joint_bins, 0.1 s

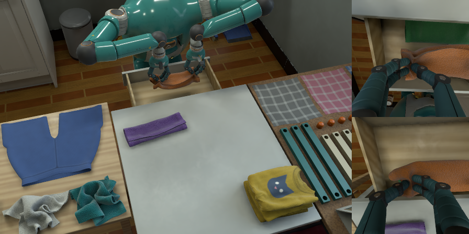R joints 128 62 -76 136 104 -85 12, 343 -88 836, 0 -1 -100, 0 100 -1, 5, tips 0 -11 144, 12 11 146, -12 12 146. L joints 149 63 -100 137 -71 69 7, 341 90 836, 0 0 -100, 0 -100 0, 2, tips 0 10 144, 12 -9 145, -12 -9 145. Torso joints 308. Base. Camera 1442 -349 1993, -58 19 -79, 28 96 2

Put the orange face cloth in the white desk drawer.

123 128 125 133 121 130 132 0 128 128 128 128 128 128 128 128 128 124 123 126 131 120 124 136 0 128 128 128 128 128 128 128 128 128 128 128 128 128
